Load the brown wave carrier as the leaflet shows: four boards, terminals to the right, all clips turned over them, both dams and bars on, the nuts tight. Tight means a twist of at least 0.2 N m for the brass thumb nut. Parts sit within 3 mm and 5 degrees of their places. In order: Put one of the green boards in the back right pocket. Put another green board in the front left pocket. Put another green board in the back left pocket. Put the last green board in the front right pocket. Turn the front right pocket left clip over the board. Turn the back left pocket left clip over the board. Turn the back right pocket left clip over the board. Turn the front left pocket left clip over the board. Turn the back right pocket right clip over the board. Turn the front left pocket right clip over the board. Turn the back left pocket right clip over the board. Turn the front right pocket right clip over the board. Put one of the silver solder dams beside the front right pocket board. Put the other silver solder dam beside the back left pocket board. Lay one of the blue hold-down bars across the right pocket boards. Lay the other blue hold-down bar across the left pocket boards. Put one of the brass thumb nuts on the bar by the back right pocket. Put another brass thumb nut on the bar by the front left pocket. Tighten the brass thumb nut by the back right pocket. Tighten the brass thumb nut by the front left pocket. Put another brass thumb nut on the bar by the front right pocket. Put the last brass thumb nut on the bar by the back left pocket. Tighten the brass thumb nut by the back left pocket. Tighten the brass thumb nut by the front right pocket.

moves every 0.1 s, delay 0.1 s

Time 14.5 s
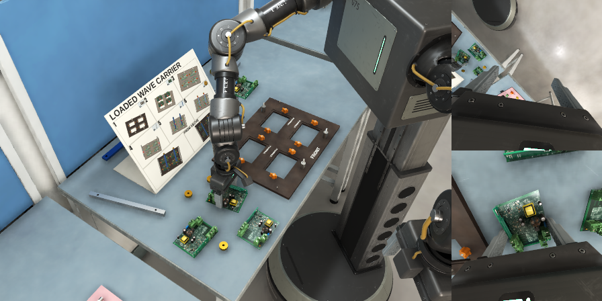C547 R495763442500600500449500414080e496653488 L567667319492599511505512401110e633589322

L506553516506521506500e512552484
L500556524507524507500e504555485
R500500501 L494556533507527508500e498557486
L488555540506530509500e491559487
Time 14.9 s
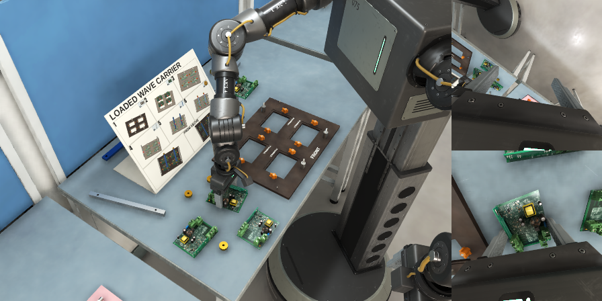C547 R495763442500600500449500414080e496653489 L569689326489596524473520406110e636611315

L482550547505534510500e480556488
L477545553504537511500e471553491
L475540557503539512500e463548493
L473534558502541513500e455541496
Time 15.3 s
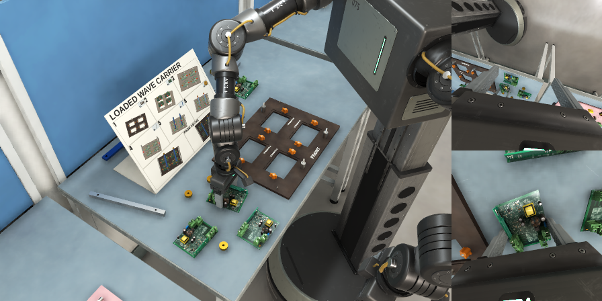C547 R495763443500600500449500414080e496653489 L562709345490593536430519431110e625633312

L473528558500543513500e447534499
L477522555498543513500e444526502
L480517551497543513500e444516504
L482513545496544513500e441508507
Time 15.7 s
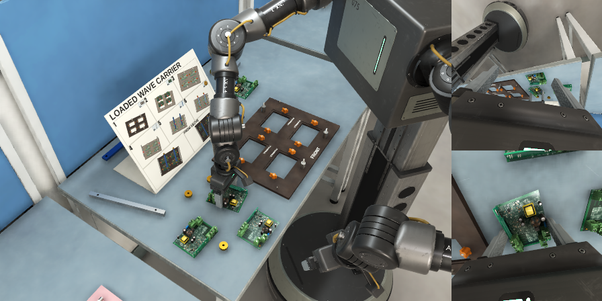C547 R495763443500600500449500414080e496653489 L551720368497592540401503484110e603644312

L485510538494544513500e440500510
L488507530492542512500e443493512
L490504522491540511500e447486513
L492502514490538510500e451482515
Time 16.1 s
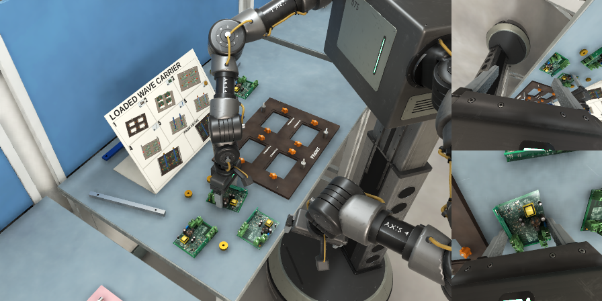C547 R495763443500600500449500414080e496653489 L546724383503595532411488544110e579642317

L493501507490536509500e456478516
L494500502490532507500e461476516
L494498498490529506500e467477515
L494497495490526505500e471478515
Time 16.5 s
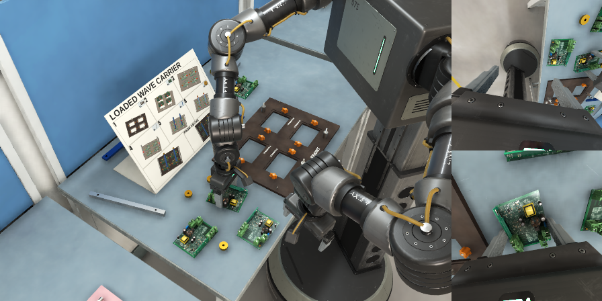C547 R495763443500600500449500414080e496653489 L543724385503599517444488582110e563633324

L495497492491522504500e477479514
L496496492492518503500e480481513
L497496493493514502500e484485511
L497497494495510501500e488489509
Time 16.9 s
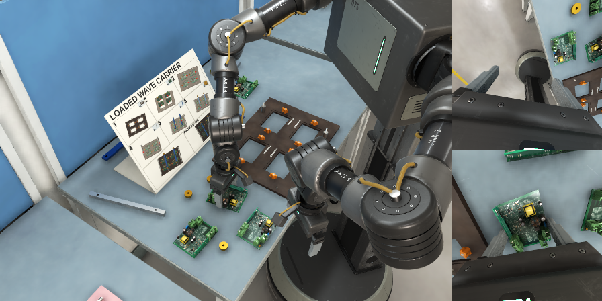C547 R495763443500600500449500414080e496653489 L541723382501600504471496596110e555625329

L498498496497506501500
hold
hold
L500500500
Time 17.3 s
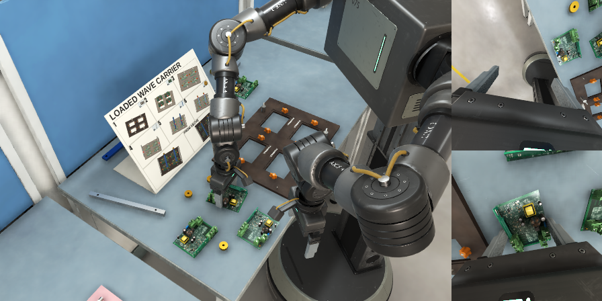C547 R495763443500600500449500414080e496653488 L540722381500600500479500598110e554624330

hold
hold
R500488500e496495505 L500500500500500500488
R500474500e491488511
R499459501 L499501502500503500500
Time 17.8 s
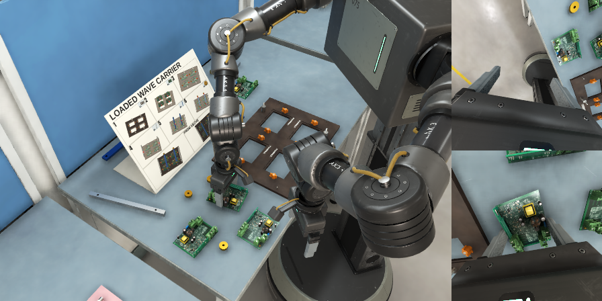C547 R495759443500600500449500414080e495651490 L540723381500600500479500598098e554624330

R500454504 L497502505500510500500
R499462509 L491506511500526500500
R500478515 L485510516500542500500
R499489519 L481513520500552500500
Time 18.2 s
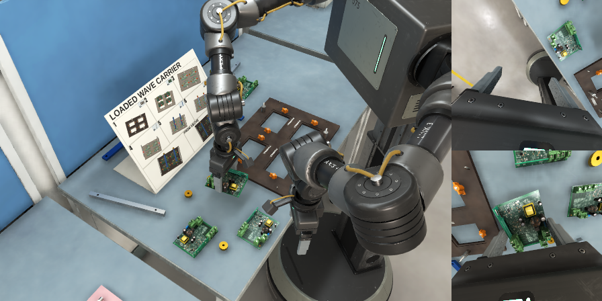C547 R495744446500600500449500414080e490640496 L537725385500600500511500599098e550626333

R498493519e494495511 L480514521500554500500e475507523
R499495519e493495518 L480514522500554500500e476506525
R500497519 L481514521500553501500e478507524
R500498519 L482515520500553500500e479509525
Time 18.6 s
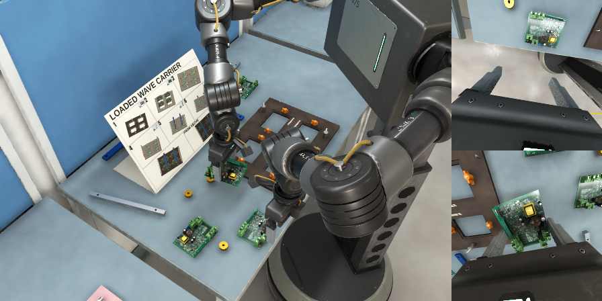C547 R494742454500600500449500414080e487638503 L529731393501600500576500565098e540629343

R499497518 L481515520500553500500e480507525
R499499519 L481516520500553500500e481507525
R499500519 L481516521501553500500
R499502518 L482517520500551500500
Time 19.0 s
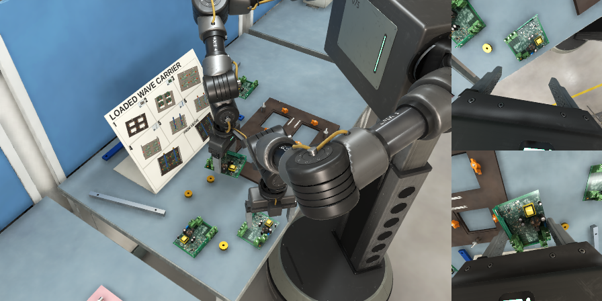C547 R494742461500600500449500414080e485637510 L521737401501600500600499497098e532632353

R499502516 L483517519500548501500
R500504512 L488517514500538501500
R500505510 L491515509501527500500
R500504505 L495509504501514500500
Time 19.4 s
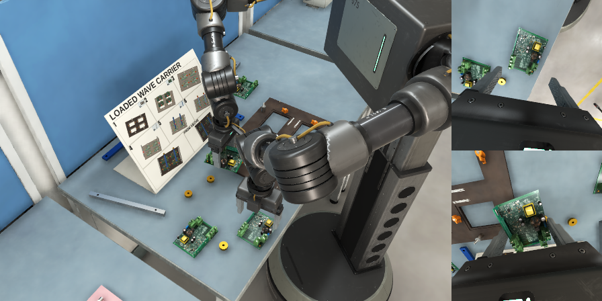C547 R493743466500600500449500414080e484638515 L516744407500600499583499445098e528636361

hold
hold
L501500500
hold
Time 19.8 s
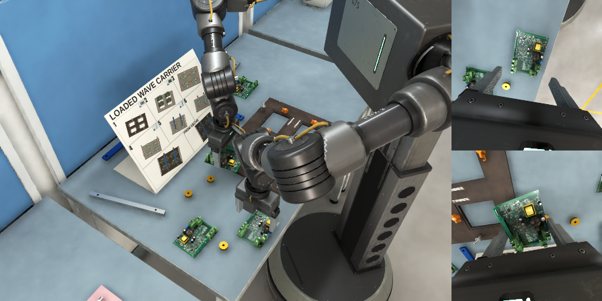C547 R493744467500600500449500414080e484638515 L515745408500600500581500441098e527637362

L500511501
L499531501
L499543500499501500500
L500541499
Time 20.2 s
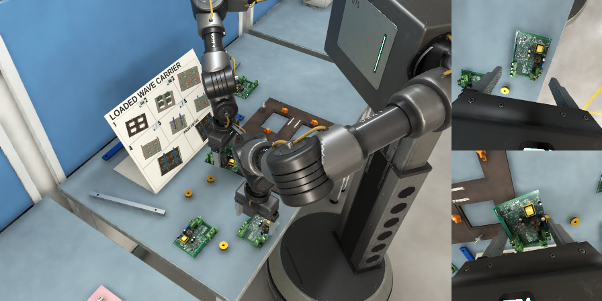C547 R493744467500600500449500414080e484638515 L515755408500600500580499441098e528645364

L499528500
L500516500
L500506500500500500460
L501501500501500500460
